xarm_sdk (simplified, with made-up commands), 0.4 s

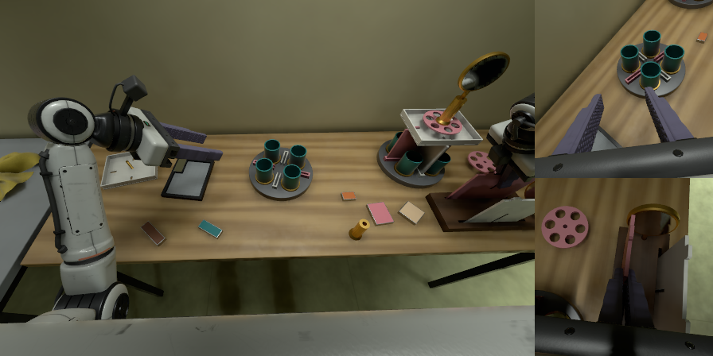R 442 -611 104, 0 -50 -87, -100 0 0, 5. L 510 128 184, 46 -57 -68, -78 -62 0, 62. Base. Camera 143 -2 563, 58 -2 -81, -3 -100 0
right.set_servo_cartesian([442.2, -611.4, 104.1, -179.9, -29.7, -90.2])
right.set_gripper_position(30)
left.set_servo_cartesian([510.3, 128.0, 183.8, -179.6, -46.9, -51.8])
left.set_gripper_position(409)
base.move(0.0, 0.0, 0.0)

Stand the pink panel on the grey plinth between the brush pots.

right.set_servo_cartesian([442.0, -607.2, 139.6, -179.7, -29.7, -89.3])
right.set_gripper_position(0)
left.set_servo_cartesian([510.3, 128.1, 183.9, -179.6, -46.9, -51.8])
